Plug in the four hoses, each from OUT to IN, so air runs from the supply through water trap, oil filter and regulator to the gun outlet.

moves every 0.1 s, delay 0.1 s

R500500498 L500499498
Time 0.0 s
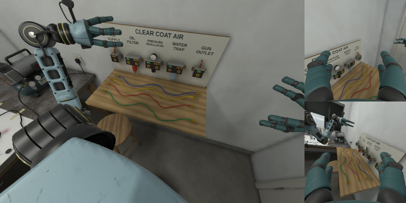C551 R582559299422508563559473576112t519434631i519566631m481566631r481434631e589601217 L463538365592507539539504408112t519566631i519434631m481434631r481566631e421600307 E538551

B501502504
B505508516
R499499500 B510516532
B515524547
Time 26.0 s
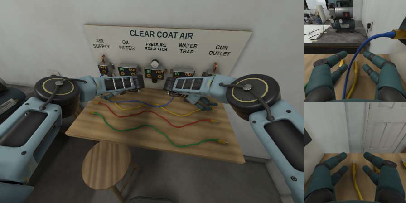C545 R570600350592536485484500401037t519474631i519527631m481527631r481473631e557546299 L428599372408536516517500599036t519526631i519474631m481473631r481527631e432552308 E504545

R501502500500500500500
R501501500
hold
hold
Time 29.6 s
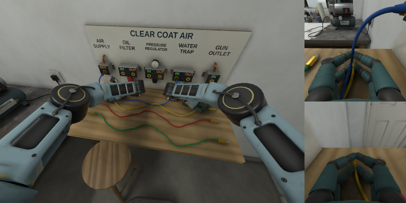C545 R571607351592536488487500401000t519497629i519506630m481509631r481491631e555552300 L428606374408536516517500599000t519499629i519490629m481486631r481505631e437558308 E504545

R500461495500479510500 L499461495497522491500t500474480i500540469m500543466r500458461
R497458493499474512500 L500457493496527489500t500472477i500542464m500546461r500456456
R495458493498471512500 L502457492495529489500t500470474i500545458m500549455r500454449
R490461493497470511500 L506459492494531491500t500469473i500545457m500549454r500454448
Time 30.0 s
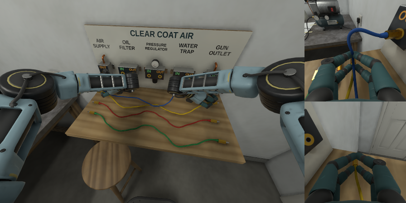C545 R571594351588547511513500401000t519497629i519506630m481509631r481491631e568535296 L428594373420547537542500591000t518499629i519489629m481486631r481505631e421545305 E504545

R487464494497469509500 L510462491494531493500
R482468495497469507500 L514465490495532495500
R478471495497469505500 L517468489496532497500
R474475495499468502500 L520473488498533498500
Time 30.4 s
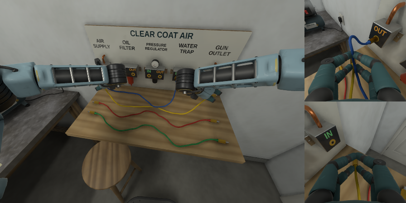C545 R565582350573556540548500412000t519497629i519506630m481509631r481491631e580521287 L432582371442556559572501570000t518499629i519490629m481486631r481505631e404536297 E504545

R470479496500468500500 L523478489500533500500
R468485498502468498500 L525483490503533501500
R467490500504469497500 L527488492505533502500
R470495504506469496500 L527494495508532502500
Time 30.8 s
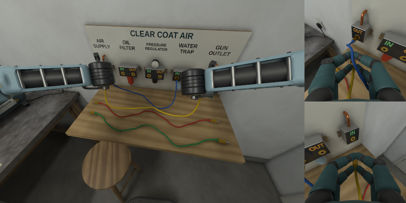C545 R555576350553555564577499436000t519497629i519506630m481509631r481491631e587515281 L440576368468555577593500538000t518498628i519490629m481486631r481505631e394534288 E504545

R472498508508469496500 L528497499510532502500
R478502514510469497500 L527501506511531501500t500471474e485512486
R483506520512470497500 L524504513512531500500e485513486
R490509523510476498500 L520506518510524500500
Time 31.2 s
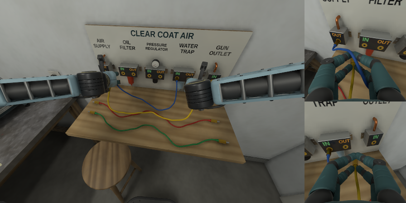C545 R545575354529546584595500468000t519497629i519506630m481509631r481491631e591515278 L450575369498546589600500502000t518498628i519489629m481486631r481505631e387537282 E504545

R496510524506485499500 L515507520507516500500
R501507518 L510505516
R503504511
L504499503
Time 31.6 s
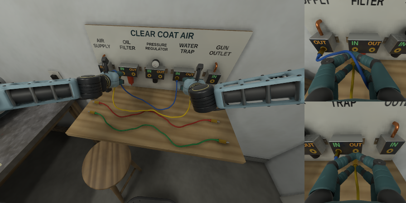C545 R542577362514540591599500485000t519497629i519506630m481509631r481491631e594519278 L454578376514540591599499485000t518498628i519489629m481486631r481505631e386540281 E504545

hold
hold
hold
hold
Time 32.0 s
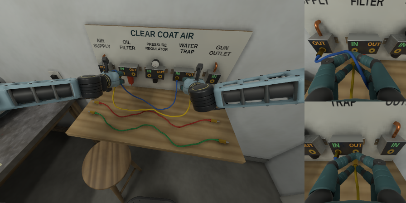C545 R542578362514540591599500485000t519497629i519506630m481509631r481491631e594520279 L454578376515539591599499484000t518498628i519489629m481486631r481505631e386540282 E504545

hold
hold
R502499498
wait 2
Rt500526480i500458460
Rt500497499i500487491
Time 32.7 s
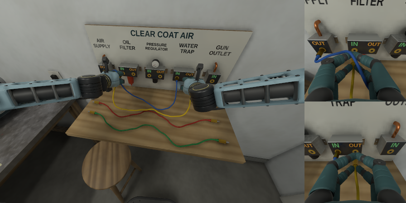C545 R542578362514540591599500485000t519497629i519506630m481509631r481491631e594520279 L454578376515539591599499484000t518498628i519489629m481486631r481505631e386540282 E504545

Rt500483502i500513501
hold
Ri500514503
hold
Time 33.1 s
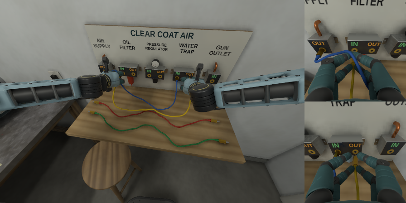C545 R542578362514540591599500485016t519482631i519514630m481509631r481491631e594520279 L454578376515539591599499484000t518498628i519489629m481486631r481505631e386540282 E504545

hold
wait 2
Lt500497496i500517491
Lt500522503i500491502
hold
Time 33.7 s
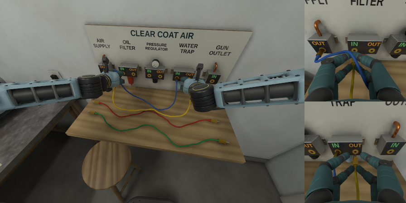C545 R542578362514540591599500485022t519480631i519519631m481509631r481491631e594520279 L454578376515539591599499484000t518499628i519489629m481486631r481505631e386540282 E504545

hold
hold
R501500499
hold
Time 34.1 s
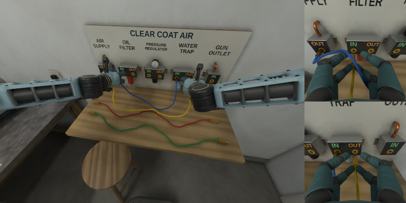C545 R542578362514540591599500485022t519480631i519519631m481509631r481491631e593520279 L454577376515539591599500484025t518520631i519479632m481486631r481505631e386540282 E504545

hold
hold
R501499501 L501500500500503500500
R501499503 L501500502499505500500
R501499504 L501500503499505501500
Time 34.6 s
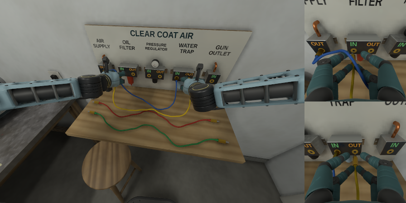C545 R542578363514540591599500485022t519480631i519519631m481509631r481491631e593520279 L454578377516539591599500483025t518520631i519479632m481486631r481505631e386540282 E504545

R501499505 L502500504499504501500
R502499506 L502500505
R502499507 L502499506
R502499506e503508503 L502499507500501500500
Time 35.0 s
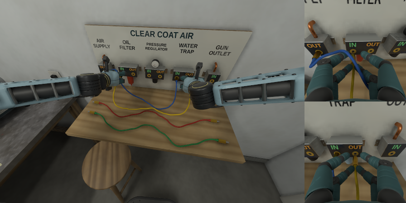C545 R543578365514540591599500485022t519480631i519519631m481509631r481491631e593520280 L455578378519540589598500479025t518520631i519479632m481486631r481505631e386540282 E504545

R502499506e504510503 L503499506
L502499504
R502500503
hold
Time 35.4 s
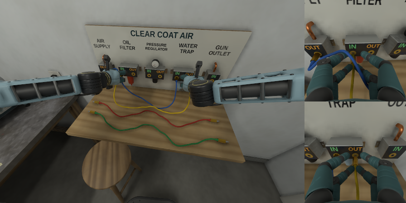C545 R543577367514540591599500485022t519480631i519519631m481509631r481491631e594522281 L455578381520540589598500478026t518520631i519478632m481486631r481505631e387540284 E504545

hold
R502501507
R503501511
R503502514
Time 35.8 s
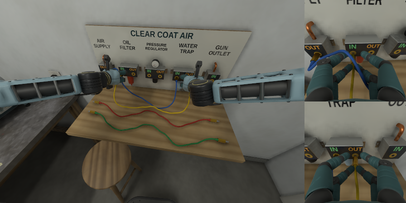C545 R543577368514540590599500485022t519480631i519519631m481509631r481491631e594523281 L455578381520540589598499478026t518520631i519478632m481486631r481505631e387540284 E504545

R504501515
R504501517
R504502517 L502501503
R504502516 L503502507
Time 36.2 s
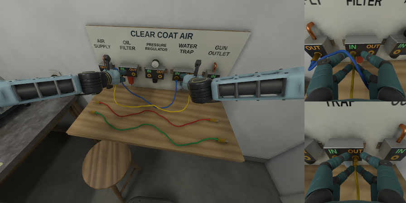C545 R543578371514541590599500485022t519480631i519519631m481509631r481491631e593524283 L455577381520540589598500479026t518520631i519478632m481486631r481505631e387540285 E504545

L504503513
L504504517
R504503514 L504504519
R503502510 L504504520
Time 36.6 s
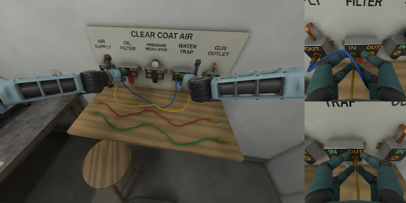C544 R543578372514541590599500485022t519480631i519519631m481509631r481491631e593524285 L456578384520540589598499479026t518520631i519477632m481487631r481505631e388540288 E504545

R502502506 L504503519
R502502505 L503503518
R502502504 L503503515
R501502505
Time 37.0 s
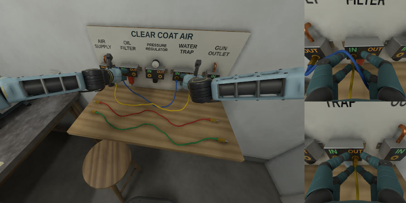C544 R544578371514540590599500485022t519480631i519519631m481509631r481491631e594524284 L456578386520541589598499479027t518520631i519477632m481487630r481505631e390540289 E504545

hold
R501502504 L502502508
R501502503 L502501503
R501501500 L501501499e496500496
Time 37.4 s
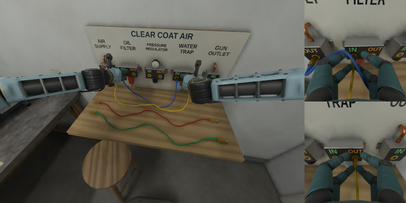C545 R544578371514540591599500485022t519480631i519519631m481509631r481491631e594524284 L456578385520541589598499479027t518520631i519477632m481487630r481505631e390540288 E504545

R501501497 L501500495e496498495
L501500495
R501500497
hold
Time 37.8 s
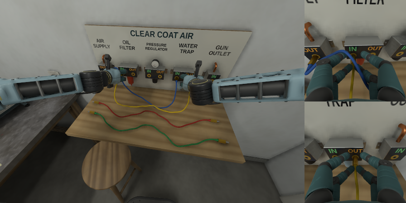C545 R543578369514540591599500485022t519480631i519519631m481508631r481491631e594524281 L455578382520540589598499479027t518520631i519477632m481487631r481505631e388539284 E504545

hold
Rt500497501i500503500m500462469r500537470 Lt500503500i500501499m500538473r500464467
Rt500493500i500508499m500497494r500502495 L501499496t500515500i500487499m500500497r500499493
R501499497i500507500m500526499r500474499 Lt500522500i500476498m500461498r500547496
